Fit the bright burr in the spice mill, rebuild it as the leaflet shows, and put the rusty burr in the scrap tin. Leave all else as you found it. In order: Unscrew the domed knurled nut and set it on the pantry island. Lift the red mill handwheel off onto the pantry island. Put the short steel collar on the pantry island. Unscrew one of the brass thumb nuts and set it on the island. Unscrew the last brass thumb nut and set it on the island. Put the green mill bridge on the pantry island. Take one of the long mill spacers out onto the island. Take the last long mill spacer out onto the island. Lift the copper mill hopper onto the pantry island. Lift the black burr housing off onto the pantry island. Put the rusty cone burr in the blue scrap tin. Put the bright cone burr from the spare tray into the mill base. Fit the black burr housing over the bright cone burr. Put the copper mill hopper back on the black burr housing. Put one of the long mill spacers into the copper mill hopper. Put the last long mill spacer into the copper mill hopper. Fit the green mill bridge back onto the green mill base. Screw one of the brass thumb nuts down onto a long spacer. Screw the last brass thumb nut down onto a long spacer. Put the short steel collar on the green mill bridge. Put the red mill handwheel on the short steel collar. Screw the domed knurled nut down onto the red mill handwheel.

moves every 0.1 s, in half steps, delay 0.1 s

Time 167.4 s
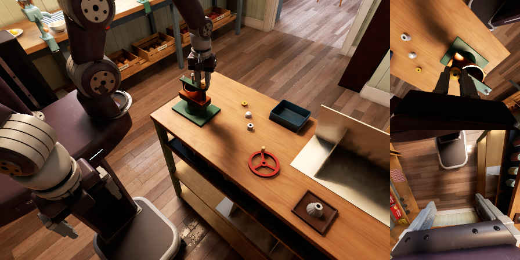C548 R442609293501600500567499574094e395501296 L502632424499600500402499519026e471517399

L499498498501382497500
L499498498501384497500
L499498498501384497500
L499498498501384497500
L499498498501384497500
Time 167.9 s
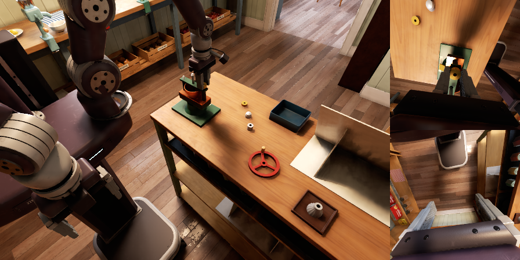C548 R442609294501600500567499574094e395501296 L502632424499600500440499420026e471517399

L497498499501384497500
L497498499501384497500
L499498498502392499500
L499498498502432499500
hold
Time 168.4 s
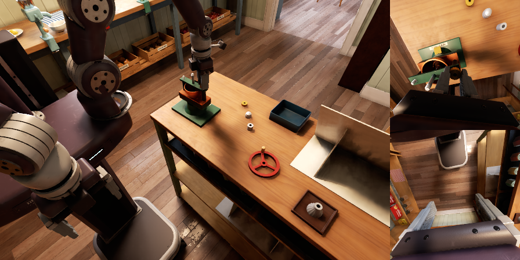C548 R442608293501600500567499574094e395501296 L502631424500600500539500408026e470517399

hold
hold
L497498499501550502514
L497498499501600502512
L499498498500616500500
